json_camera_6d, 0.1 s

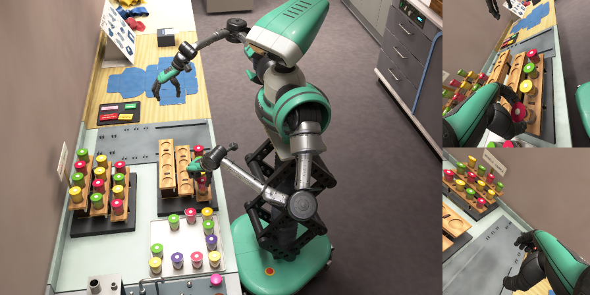R -230 -223 1935, 3 78 63, -98 15 -15, 69, tips 15 4 124, 21 89 126, 4 89 125, -13 89 122, -28 89 109. L -72 126 1710, 2 77 64, 68 45 -57, 38, tips 15 -20 124, 24 -72 125, 6 -72 125, -10 -43 56, -22 -41 51. Base. Camera 1297, -2 -77 -63
{"right": {"position": [-0.230, -0.223, 1.935], "rotation": [0.213, 0.612, -0.762, -0.977, 0.154, -0.150], "gripper": 0.069, "thumb": [0.015, 0.004, 0.124], "index": [0.021, 0.089, 0.126], "middle": [0.004, 0.089, 0.125], "ring": [-0.013, 0.089, 0.122], "little": [-0.028, 0.089, 0.109]}, "left": {"position": [-0.072, 0.126, 1.710], "rotation": [0.732, -0.448, 0.514, 0.681, 0.454, -0.575], "gripper": 0.038, "thumb": [0.015, -0.020, 0.124], "index": [0.024, -0.072, 0.125], "middle": [0.006, -0.072, 0.125], "ring": [-0.010, -0.043, 0.056], "little": [-0.022, -0.041, 0.051]}, "base": [0.000, 0.000, 0.000]}

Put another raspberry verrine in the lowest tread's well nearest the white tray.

{"right": {"position": [-0.230, -0.223, 1.935], "rotation": [0.213, 0.612, -0.762, -0.977, 0.154, -0.150], "gripper": 0.070, "thumb": [0.015, 0.004, 0.124], "index": [0.021, 0.089, 0.126], "middle": [0.004, 0.088, 0.125], "ring": [-0.012, 0.089, 0.122], "little": [-0.028, 0.091, 0.109]}, "left": {"position": [-0.072, 0.128, 1.711], "rotation": [0.732, -0.448, 0.514, 0.681, 0.454, -0.575], "gripper": 0.023, "thumb": [0.016, -0.031, 0.122], "index": [0.023, -0.067, 0.124], "middle": [0.006, -0.066, 0.123], "ring": [-0.011, -0.043, 0.055], "little": [-0.021, -0.041, 0.051]}, "base": [0.000, 0.000, 0.000]}
